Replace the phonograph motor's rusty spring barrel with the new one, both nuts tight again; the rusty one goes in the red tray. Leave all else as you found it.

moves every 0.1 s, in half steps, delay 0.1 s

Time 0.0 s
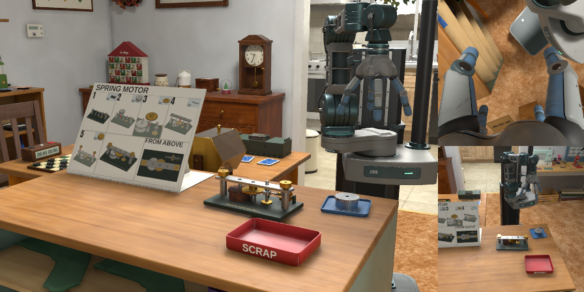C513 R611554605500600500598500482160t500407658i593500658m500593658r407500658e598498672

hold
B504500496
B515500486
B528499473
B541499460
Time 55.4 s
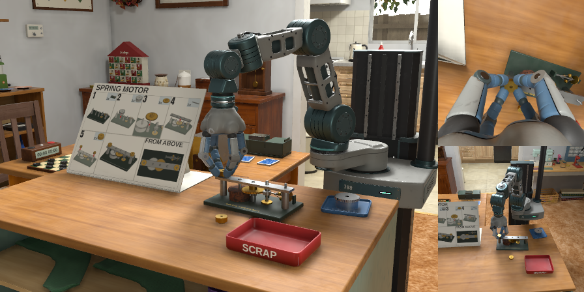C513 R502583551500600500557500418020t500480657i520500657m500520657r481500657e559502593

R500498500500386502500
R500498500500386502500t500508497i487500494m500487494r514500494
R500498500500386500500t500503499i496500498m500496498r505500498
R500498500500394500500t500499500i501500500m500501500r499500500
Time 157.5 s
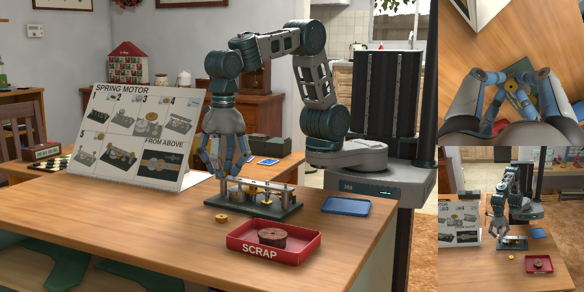C513 R502583551500600500597500476036t500473657i528500657m500528658r472500657e556502596

R502498500500412500500t500505500m500495500r504500500
R500500500500454500500t500505500i496500500m500495500r504500500
R500502500500510500500t500505500i496500501m500495500r504500500
R500502500500566500500t500499500m500495500r504500500
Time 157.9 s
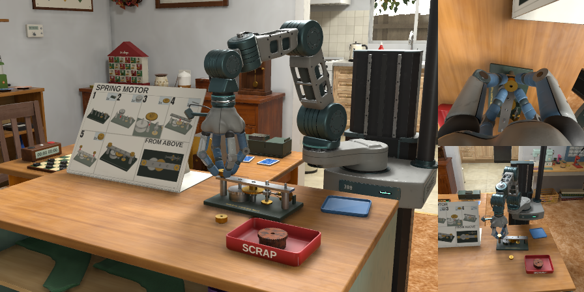C513 R502582551500600500593500536025t500478658i524500657m500522658r477500657e555503598

R502500500500602500500i496500500m500500499r504500500
R500500500500614500500t500502499i498500499m500497499r501500500
R500500500500616500500t500509497i492500496m500491496r507500497
R500500500500616500500t500513495i486500493m500484493r514500493
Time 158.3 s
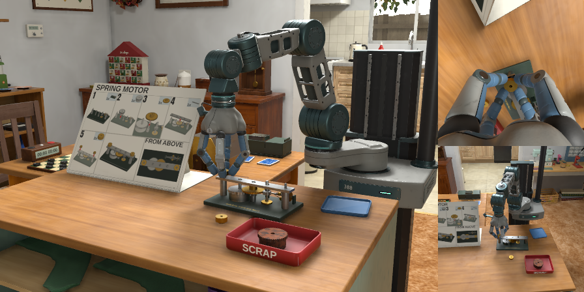C513 R502583551500600500597500475025t500478658i522500658m500521658r479500658e556502596

R500500500500614500500t500514493i482500490m500480490r518500490
R500500500500614500500t500513494i482500491
R500498500500616500500
R500498500500616500500
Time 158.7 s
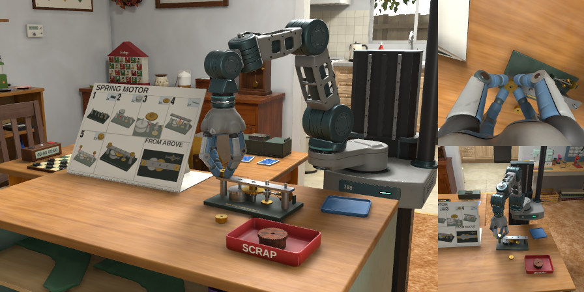C513 R502583551500600500547500412020t500480657i520500657m500520658r480500657e558502593

R500498500500614500500
R500498500500614500500
R500498500500614498500
R500498500500614498500
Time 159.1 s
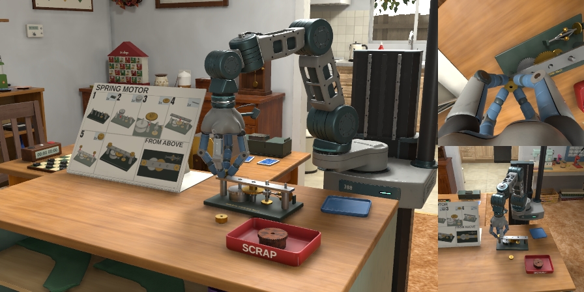C513 R502583551500600500466500406021t500480657i520500657m500520658r480500657e561502591

R500498500500614500500
R502498500500614502500
R500498500500616500500
R500498500500616500500
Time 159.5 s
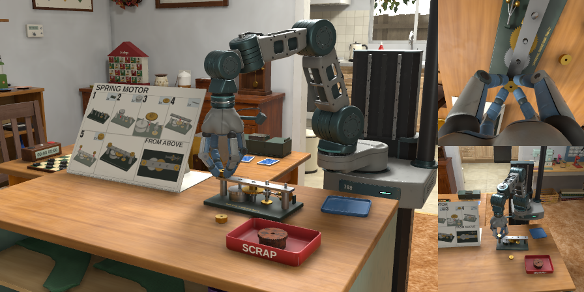C513 R502583551500600500407500462021t500480657i520500657m500520658r480500657e562502588

R500498500500614500500
R500498500500614500500
R500498500500614500500
R500498500500614500500
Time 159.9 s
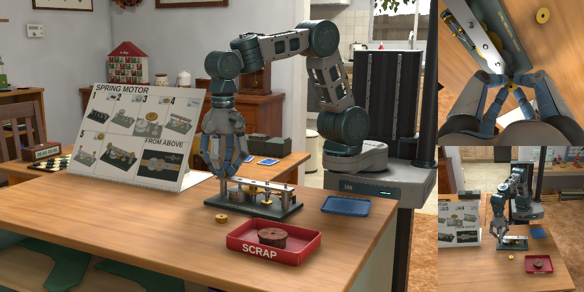C513 R502583551500600500410500543020t500480657i520500657m500520658r480500657e564503585

R500498500500614500500
R500498500500616500500
R500498500500616502500
R500498500500614502500
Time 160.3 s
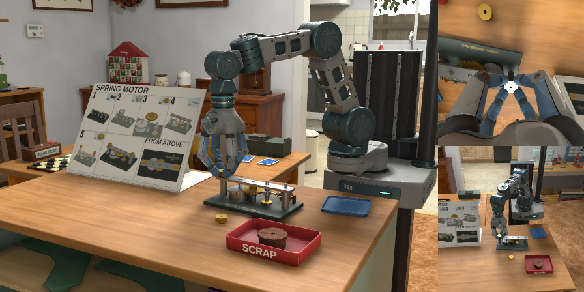C513 R502583551501600500472500596021t500480657i520500657m500520658r480500657e565504583

R500498500500614500500t500506497i491500496m500490496r509500496
R500498500500614500500t500499500i500500499m500499500r500500501
R500498500500590500500t500498500i502500500m500502500r498500500
R500500498500546500500t500496500i504500500m500504500r496500500
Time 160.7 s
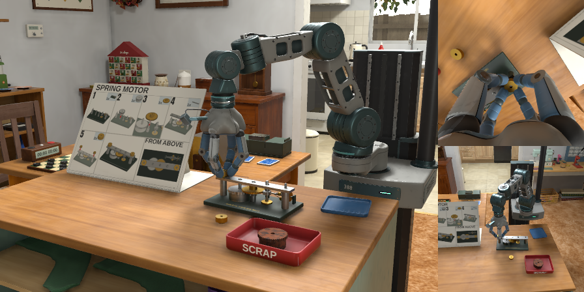C513 R502583551500600500552500585022t500479657i521500657m500520658r479500657e566505582

Rt500494500i506500500m500508499r493500499
R500500500t500494500i506500500m500508499r493500500
Rt500497500i504500500m500504499r496500500
R500500500500492500500m500501500r499500500
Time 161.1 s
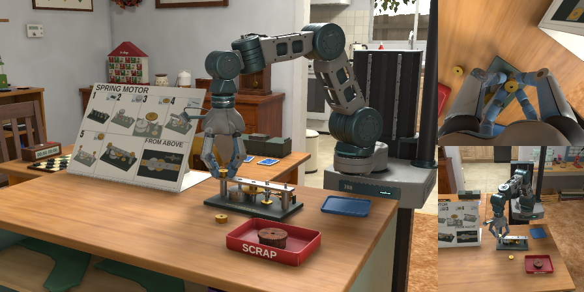C513 R502583551500600500568500573035t500473658i526500657m500527658r473500657e566505581

R500500500500454500500
R502500500500412500500
R500500502500390500500
R500500500500386500500
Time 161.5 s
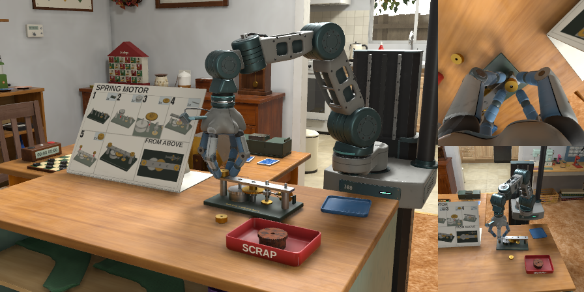C513 R502583551500600500542500591037t500472658i528500657m500528657r472500657e566504582

R500500500500384500500
R500500500500384500500
R500500500500386500500
R500500500500386500500
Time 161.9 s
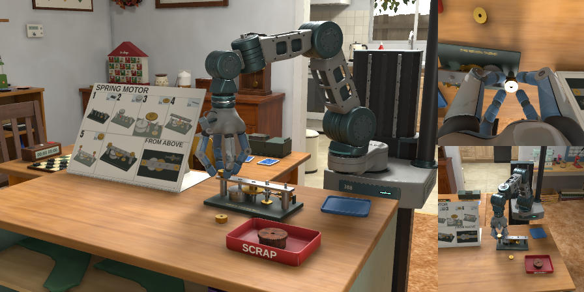C513 R502583551500600500460500592037t500472658i528500657m500528658r472500657e565504584

R500500500500386500500
R500498500500386500500
R500500500500386500500
R500500500500386500500
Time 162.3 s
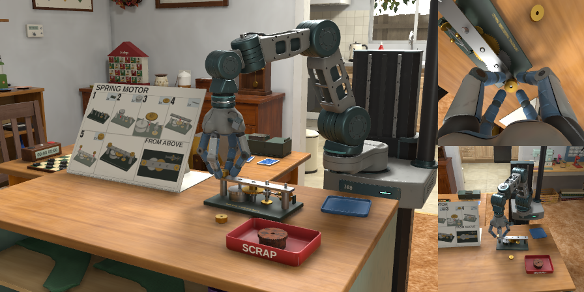C513 R502583551500600500405500532037t500472658i528500657m500528658r472500657e564503586

R500500500500386500500
R500500500500386500500
R500500500500386498500
R500500500502386498500
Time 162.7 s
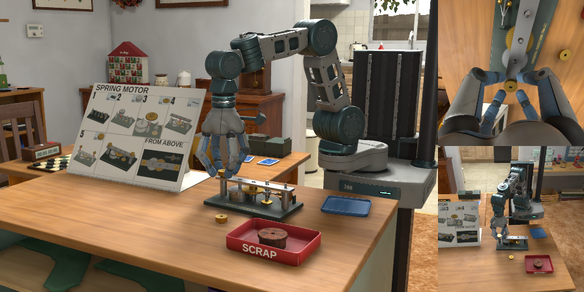C513 R502583551500600500412499452037t500472658i528500657m500528658r472500657e562502588

R500500500500386500500
R500500500500386500500
R500498502500386500500
R500500500500386500500
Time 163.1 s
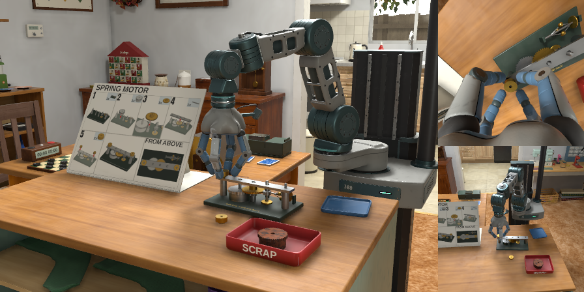C513 R502583551500600500477500403037t500472658i528500657m500528658r472500657e560502591

R500500500500384500500
R500500500500384500500
R500500500500386500500
R500500500500386500500
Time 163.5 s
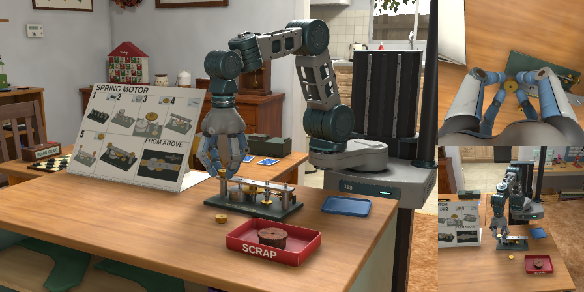C513 R502583551500600500557500418037t500472658i528500657m500528658r472500657e558502594

R500500500500386500500
R500500500500386500500t500505500i496500500m500495500r505500500
R500498500500388500500
R500498500498396500500t500505500i496500500m500495500
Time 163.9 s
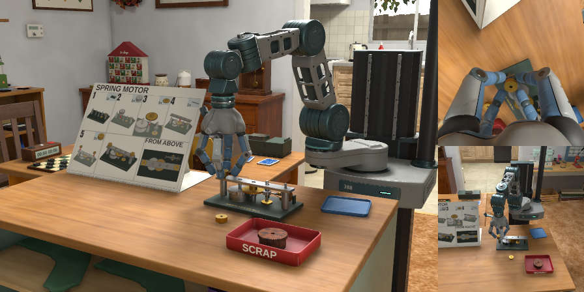C513 R502583551500600501599500487035t500473658i528500657m500528658r473500657e556503596

R500500500498432500500t500505500i495500500m500495500r505500500
R500500500500472500500t500505500m500495500r505500500
Rt500503500i495500500m500495500r505500500
R502500500t500500499i498500500m500500499r500500499
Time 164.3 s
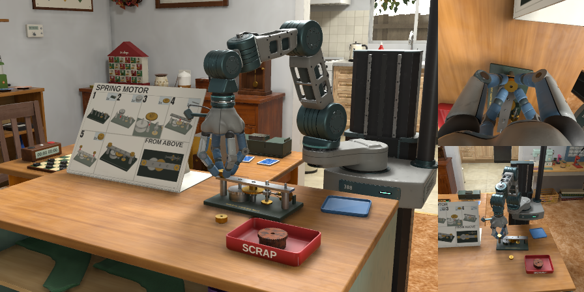C513 R502583551500600500593500537024t500479658i522500657m500522658r478500658e555503598

Rt500510495i487500494m500486493r513500494
Rt500519490i474500485m500473484r526500485
Rt500526485i466500476m500464476r535500476
R500500500500524500500i467500477m500465477r534500477
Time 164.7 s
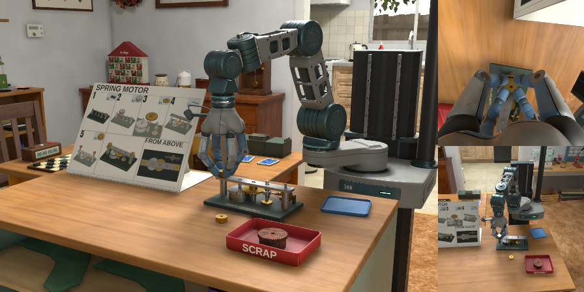C513 R502583551500600500593500537020t500481657i520500657m500520657r481500657e555503598

R500500500500568500500t500524486i467500478m500466477
R502498500500602500500r533500478
R502498500500614500500
R502498500500616500500
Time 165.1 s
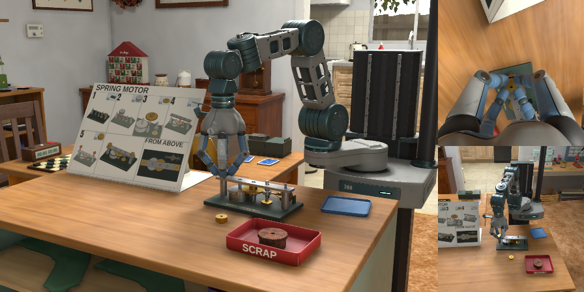C513 R502583551500600500599500485019t500481657i519500656m500519657r481500657e556503596

R502498500500614500500
R500498500500614500500
R500498500500614500500
R502498500500616500500
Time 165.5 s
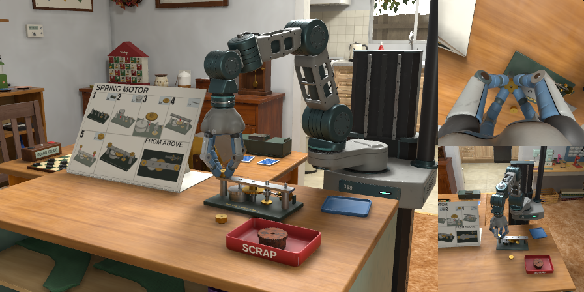C513 R502583551500600500556500417019t500481657i519500656m500519657r481500657e558502594

R500498500500616500500
R500498500500614498500
R500498498500614498500
R500498500500614500500
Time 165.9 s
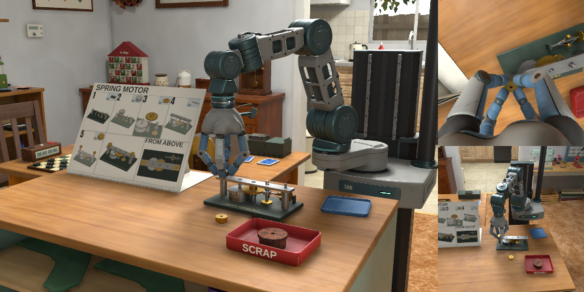C513 R502583551500600500476500403019t500481657i519500656m500519657r481500657e560502591

R500498500500614500500
R500498500500614500500
R500498500500614500500
R500498500500616500500
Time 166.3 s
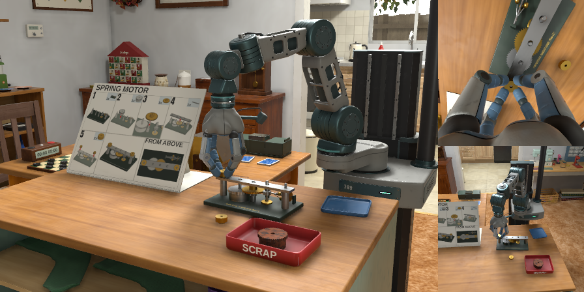C513 R502583551500600500412500453019t500481657i519500656m500519657r481500657e562502589

R500498500500616500500
R500498500500614500500
R500498500500614500500
R500498500500614500500
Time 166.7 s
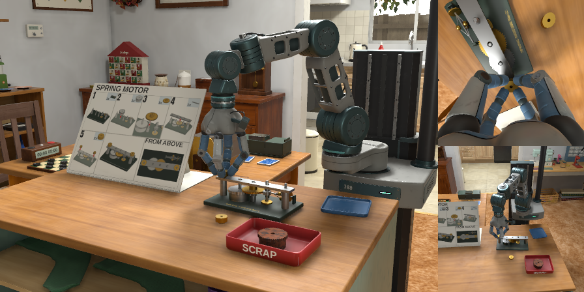C513 R502583551500600500406500533019t500481657i519500656m500519657r481500657e563503586

R500498500500616500500
R500498500500616500500
R500498500500616500500
R500498500500616500500
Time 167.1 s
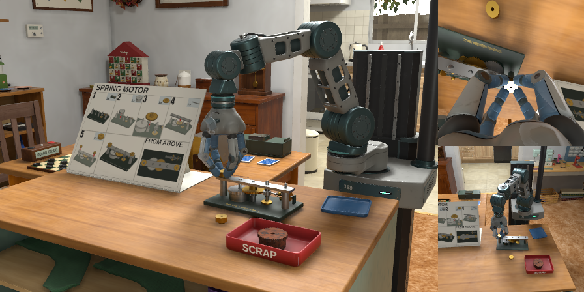C513 R502583551500600500461500592019t500481657i519500656m500519657r481500657e565504584

R500498500500618502500
R500500500500468500500
hold
hold
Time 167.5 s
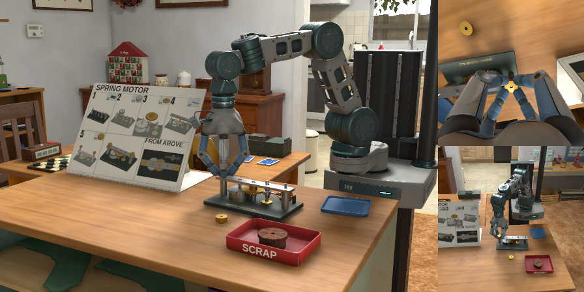C513 R502583551500600500484500599019t500481657i519500656m500520657r481500657e565504583

hold
hold
Rt500514493i479500488m500478488r522500488
Rt500502499i496500498m500496498r504500498
Rt500498500i502500500m500502500r498500500
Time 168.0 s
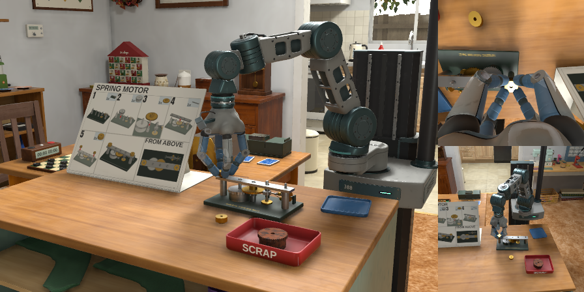C513 R502583551501600500478500598020t500481657i519500656m500520657r481500657e565504583

Rt500496500i504500500m500504500r496500500
Rt500494500i506500500m500506500r494500500
Rt500493500i507500500m500506500r493500500
Rt500495500i504500500m500504500r496500500
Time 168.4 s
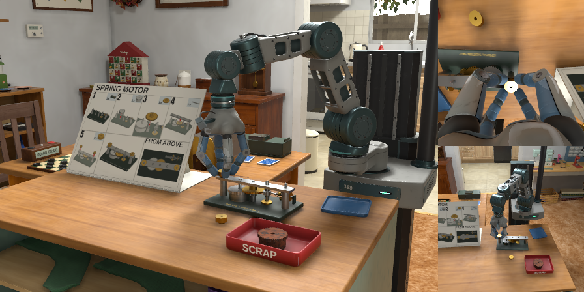C513 R502583551501600500477500597028t500477657i524500657m500524657r477500657e565504583

hold
R500492500t500498500i502500500m500502500r498500500
R500476500500498500500
R499466494500484500500
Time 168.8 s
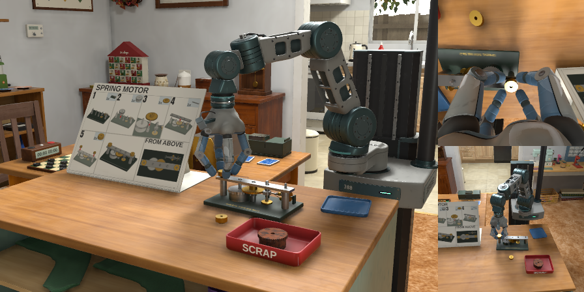C513 R502583551501600500477500597037t500471657i528500657m500528657r472500657e565504583

R501468480500448500500
R498476463500414500500
R499486451500398500500
R497494448500394500500
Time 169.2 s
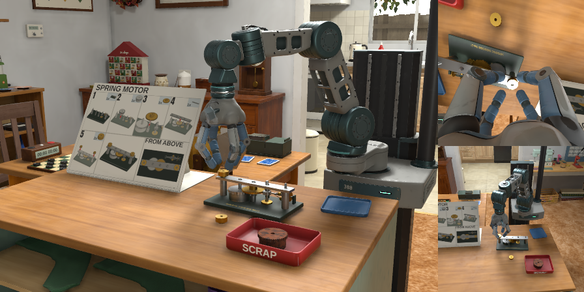C513 R502576547500600500445500584040t500470657i529500657m500529657r471500657e564504583

R498500446500394500500
R498502446500394500500
R500504445498394500500
R500504447498394500500
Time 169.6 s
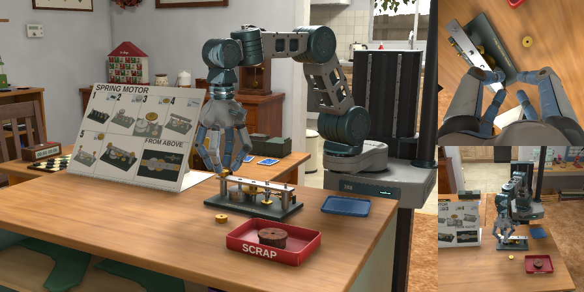C513 R502575535500600501402500522040t500470657i529500657m500529657r471500657e559507578

R498508446500394500500
R498510446500392500500
R498514446500392500500
R497518450498394500500
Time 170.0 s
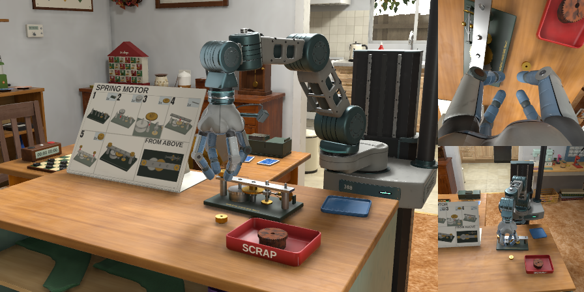C513 R502577524500600501415501447040t500470657i529500657m500529657r471500657e554512572

R498526454498394500500
R498530463498404502500
R499532477500428502500
R500526490500456502500
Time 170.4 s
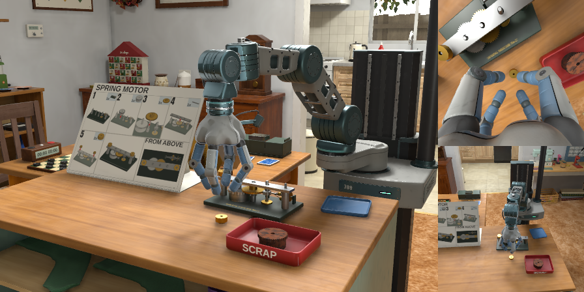C513 R501582514500600500475500403040t500470657i529500657m500529657r471500657e550519567

R500516498500480500500
hold
hold
hold
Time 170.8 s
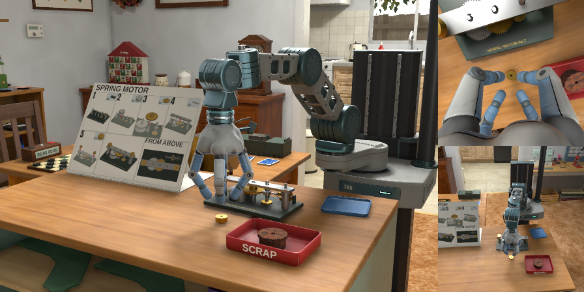C513 R501586513500600500495500400040t500470657i529500657m500529657r471500657e550520566

R500500500
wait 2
R500514500
R500528500
R500542500
